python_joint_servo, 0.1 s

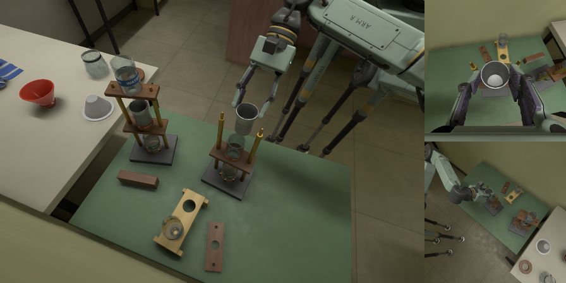R joints -6 118 68 111 98 102 -92, 587 -375 1106, 66 -15 -74, -22 -97 0, 53. Torso joints 619. Base. Camera 948 -372 1476, -53 -14 -84, -30 95 4
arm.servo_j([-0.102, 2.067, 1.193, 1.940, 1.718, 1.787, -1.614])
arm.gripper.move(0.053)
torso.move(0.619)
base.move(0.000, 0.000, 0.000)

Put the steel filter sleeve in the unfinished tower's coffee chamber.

arm.servo_j([-0.106, 2.051, 1.226, 1.901, 1.755, 1.749, -1.570])
arm.gripper.move(0.047)
